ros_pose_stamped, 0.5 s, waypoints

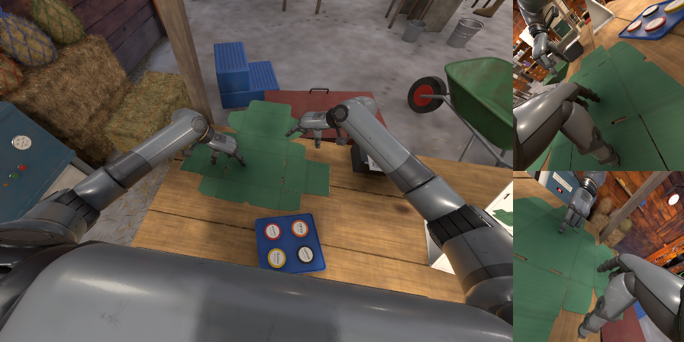R 617 -88 70, 10 8 -99, 33 94 11, 70, tips 17 -12 122, 29 105 124, 6 44 75, -13 40 67. L 511 174 15, 1 -2 -100, -16 99 -2, 69, tips 19 13 122, 29 -102 125, 6 -44 75, -13 -40 67. Base. Head 9 59. Camera 115 9 635, 51 8 -86, 15 -99 0
right_pose: {position: {x: 0.6168, y: -0.0880, z: 0.0702}, orientation: {x: 0.172, y: 0.983, z: 0.046, w: 0.042}}
right_gripper: {position: 0.0700}
right_thumb: {thumb_x: 0.0166, thumb_y: -0.0124, thumb_z: 0.1220}
right_index: {index_x: 0.0289, index_y: 0.1045, index_z: 0.1240}
right_middle: {middle_x: 0.0056, middle_y: 0.0437, middle_z: 0.0749}
right_ring: {ring_x: -0.0131, ring_y: 0.0404, ring_z: 0.0668}
left_pose: {position: {x: 0.5107, y: 0.1736, z: 0.0149}, orientation: {x: -0.081, y: 0.997, z: -0.009, w: 0.003}}
left_gripper: {position: 0.0693}
left_thumb: {thumb_x: 0.0186, thumb_y: 0.0128, thumb_z: 0.1215}
left_index: {index_x: 0.0286, index_y: -0.1019, index_z: 0.1246}
left_middle: {middle_x: 0.0056, middle_y: -0.0441, middle_z: 0.0753}
left_ring: {ring_x: -0.0131, ring_y: -0.0400, ring_z: 0.0670}
base: {forward: 0.0000, left: 0.0000, turn_left: 0.000}
head: {pan: 0.153, tilt: 1.030}

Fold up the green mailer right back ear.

right_pose: {position: {x: 0.6175, y: -0.0899, z: 0.0588}, orientation: {x: 0.179, y: 0.982, z: 0.048, w: 0.038}}
right_gripper: {position: 0.0602}
right_thumb: {thumb_x: 0.0167, thumb_y: -0.0037, thumb_z: 0.1242}
right_index: {index_x: 0.0280, index_y: 0.0951, index_z: 0.1259}
right_middle: {middle_x: 0.0056, middle_y: 0.0437, middle_z: 0.0748}
right_ring: {ring_x: -0.0131, ring_y: 0.0404, ring_z: 0.0669}
left_pose: {position: {x: 0.5061, y: 0.1748, z: 0.0027}, orientation: {x: -0.086, y: 0.996, z: -0.011, w: -0.003}}
left_gripper: {position: 0.0548}
left_thumb: {thumb_x: 0.0240, thumb_y: 0.0091, thumb_z: 0.1220}
left_index: {index_x: 0.0279, index_y: -0.0905, index_z: 0.1272}
left_middle: {middle_x: 0.0056, middle_y: -0.0434, middle_z: 0.0753}
left_ring: {ring_x: -0.0135, ring_y: -0.0398, ring_z: 0.0680}
base: {forward: -0.0002, left: 0.0000, turn_left: 0.000}
head: {pan: 0.145, tilt: 1.029}
